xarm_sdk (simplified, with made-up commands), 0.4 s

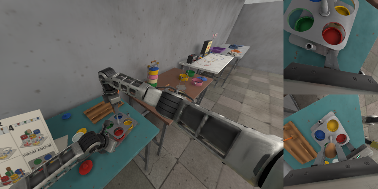R 529 40 171, 0 0 -100, -93 -36 0, 32. L 422 70 19, 38 -29 -88, -61 -79 0, 0. Base. Camera 124 -20 560, 78 -18 -60, -23 -97 0
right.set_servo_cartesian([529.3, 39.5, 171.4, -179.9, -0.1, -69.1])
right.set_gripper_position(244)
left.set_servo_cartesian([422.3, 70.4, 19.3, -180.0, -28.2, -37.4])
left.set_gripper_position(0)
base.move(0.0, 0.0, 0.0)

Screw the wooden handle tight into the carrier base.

right.set_servo_cartesian([530.0, 40.6, 170.5, -180.2, -0.1, -92.5])
right.set_gripper_position(170)
left.set_servo_cartesian([421.4, 71.2, 13.3, -180.1, -27.6, -37.3])
left.set_gripper_position(1)
base.move(0.1, 0.1, 0.0)
